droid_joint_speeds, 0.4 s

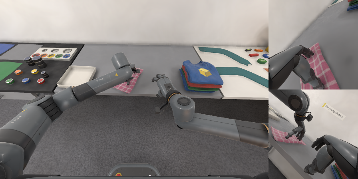R joints 26 73 -64 132 -27 -53 97, 520 -125 842, 56 12 -82, 80 18 57, 68, tips 17 4 124, 27 88 125, 6 89 125, -16 89 121. L joints 51 33 -56 92 31 -68 50, 655 24 795, 2 0 -100, -97 25 -2, 96, tips 17 12 122, 29 -104 124, 6 -105 124, -18 -105 121. Torso joints 544. Base. Head 0 50. Camera 126 -1 1294, 64 0 -77, 0 -100 0

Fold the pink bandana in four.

[0.00, 0.00, 0.00, 0.00, 0.00, 0.00, 0.00, 0.29, 0.000, 0.000, 0.000, 0.000, 0.000, 0.000, 0.000, 0.000, 0.000, 0.000, 0.000, 0.000, 0.00, -0.14, -0.01, -0.05, -0.24, -0.30, 0.45, 0.00, 0.000, 0.000, 0.000, 0.000, 0.000, 0.000, 0.000, 0.000, 0.000, 0.000, 0.000, 0.000, 0.000, 0.000, 0.000, 0.000, 0.00, 0.00]
